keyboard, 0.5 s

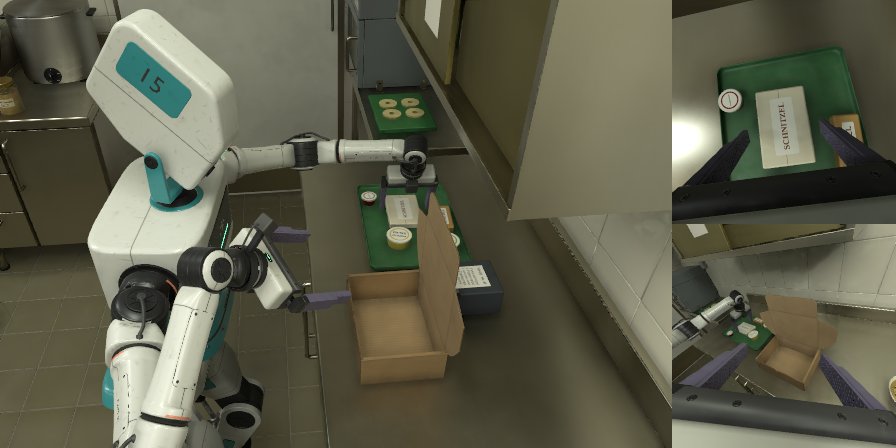R -27 681 763, 61 52 60, 52 31 -79, 128. L 202 1014 1412, -2 93 36, 100 0 4, 124. Base. Camera 1916, 0 61 79, 100 0 0

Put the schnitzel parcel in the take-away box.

L> a2 f26 w9 q1
